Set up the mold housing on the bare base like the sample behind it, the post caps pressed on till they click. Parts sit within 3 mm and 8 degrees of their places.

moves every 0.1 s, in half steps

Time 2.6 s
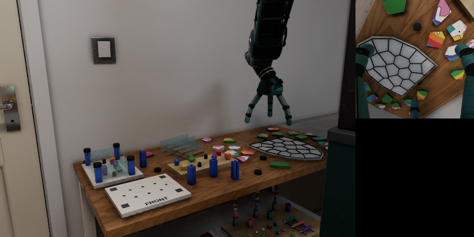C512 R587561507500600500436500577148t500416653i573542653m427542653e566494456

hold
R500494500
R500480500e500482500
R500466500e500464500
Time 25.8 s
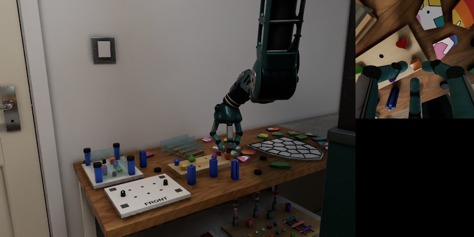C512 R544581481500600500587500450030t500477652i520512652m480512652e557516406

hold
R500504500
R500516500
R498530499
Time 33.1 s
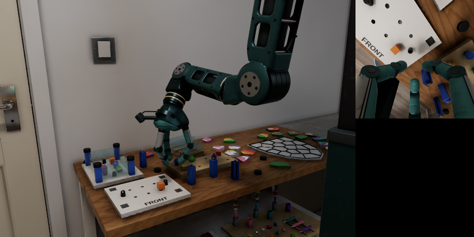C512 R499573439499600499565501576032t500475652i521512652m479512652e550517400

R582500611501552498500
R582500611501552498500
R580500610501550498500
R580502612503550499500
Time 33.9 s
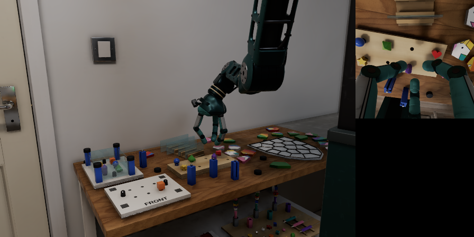C512 R532574484499600499599501513033t500475652i521512652m479512652e555512421

R542536557503528499500
R523540531503514499500
R507528511503506499500
R501510503
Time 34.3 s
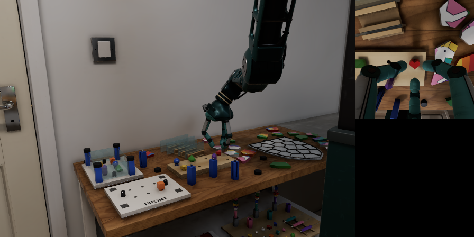C512 R538581492500600500600500499033t500475652i521512652m479512652e556509428

hold
hold
R498518499500498500500
R497534501
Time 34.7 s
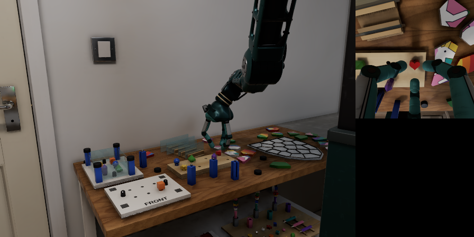C512 R538583492500600500600500500033t500475652i521512652m479512652e556509427

R497534501
R499522502
R500512500
hold
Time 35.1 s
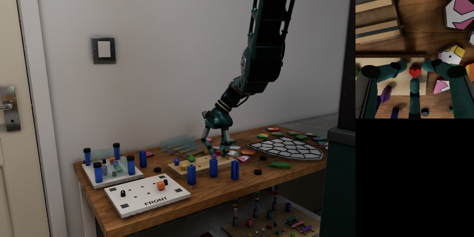C512 R538588492500600500600500500033t500475652i521512652m479512652e556508430

hold
hold
Rt500504500i496498500m504498500
hold
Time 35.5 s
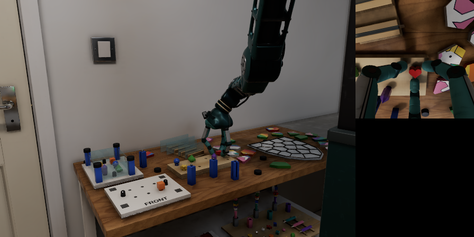C512 R538588492500600500600500500031t500476652i521512652m479512652e556508430

Rt500504500m504498500
Rt500504500i496498500m504498500
Rt500504500i496498500m504498500
Rt500504500i496498500m504498500
Rt500501499i497498498m503498498
Rt500504497i493496496m507496496
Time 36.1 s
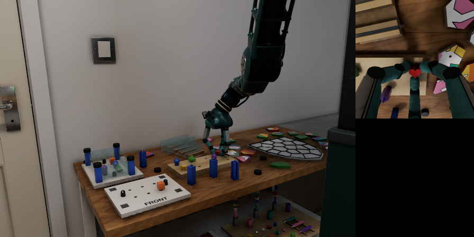C512 R538588492500600500600500500021t500481653i517510653m484509653e556508430

Rt500508496i489494494m511494494
hold
R500498500
R500494500
